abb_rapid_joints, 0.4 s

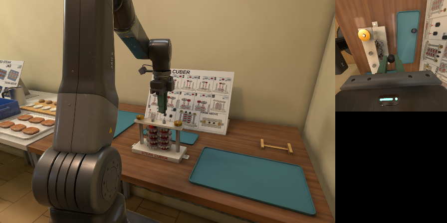R joints -14 28 89 0 62 104, 520 46 162, 1 0 -100, 100 0 1, 20. Torso joints 414. Base. Camera -153 -271 443, 85 37 -37, 40 -92 -1
MoveAbsJ [-13.9,28.3,89.3,-0.1,62.0,104.0], vmax, fine, tool0;
g_MoveTo 19.5;
Set_torso [414.3];
Set_base [0.0,0.0,0.0];

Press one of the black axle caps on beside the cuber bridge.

MoveAbsJ [-17.4,21.3,97.4,-0.1,61.5,106.9], vmax, fine, tool0;
g_MoveTo 9.4;
